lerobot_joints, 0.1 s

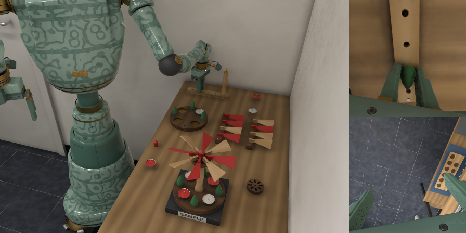R joints 100 38 -104 99 -114 96 -149, 469 -179 1100, 0 0 -100, 0 100 0, 110. L joints 40 16 132 102 111 103 -128, -6 544 829, 0 0 -100, 70 -71 0, 22. Torso joints 449. Base. Camera 1282 119 1631, -79 18 -59, 22 97 0
{"right_j1.pos": 100.2, "right_j2.pos": 37.7, "right_j3.pos": -104.0, "right_j4.pos": 98.6, "right_j5.pos": -114.4, "right_j6.pos": 95.7, "right_j7.pos": -149.2, "right_grip.pos": 100, "left_j1.pos": 40.2, "left_j2.pos": 15.8, "left_j3.pos": 132.3, "left_j4.pos": 102.0, "left_j5.pos": 111.4, "left_j6.pos": 102.9, "left_j7.pos": -127.6, "left_grip.pos": 20, "t1.pos": 449.2, "forward.pos": 0.0, "left.pos": 0.0, "turn_left.pos": 0.0}

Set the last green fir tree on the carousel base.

{"right_j1.pos": 100.2, "right_j2.pos": 37.7, "right_j3.pos": -104.0, "right_j4.pos": 98.5, "right_j5.pos": -114.4, "right_j6.pos": 95.7, "right_j7.pos": -149.2, "right_grip.pos": 100, "left_j1.pos": 40.8, "left_j2.pos": 16.0, "left_j3.pos": 131.7, "left_j4.pos": 103.4, "left_j5.pos": 110.1, "left_j6.pos": 104.4, "left_j7.pos": -128.8, "left_grip.pos": 11, "t1.pos": 449.2, "forward.pos": 0.0, "left.pos": 0.0, "turn_left.pos": 0.0}
